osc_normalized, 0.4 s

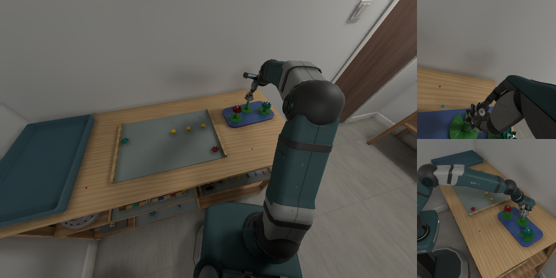R 728 10 136, 5 18 -98, 96 -26 0, 13, tips 15 27 124, 15 65 125, 6 45 62. Camera 14 181 616, 60 6 -80, 10 -99 0

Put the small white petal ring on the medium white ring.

[0.000, 0.000, 0.000, 0.000, 0.000, 0.000, 0.26, -0.002, -0.115, 0.001, -0.001, 0.126, 0.000, 0.000, -0.006, 0.044]
